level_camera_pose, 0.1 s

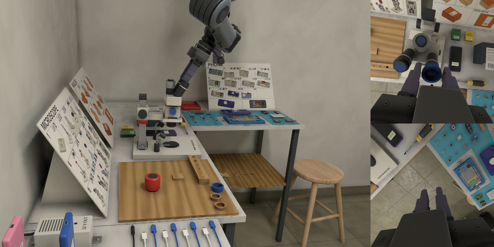R 153 179 1523, 0 100 0, 34 0 94, 17. L 12 223 1282, -51 86 -7, -13 0 99, 44. Base. Camera 515, 2 31 95, 100 -5 0
R538545631500600500534500594017 L503556571449586493487500599044 B500500500

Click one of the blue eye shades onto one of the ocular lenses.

L503556571449586493487500599052
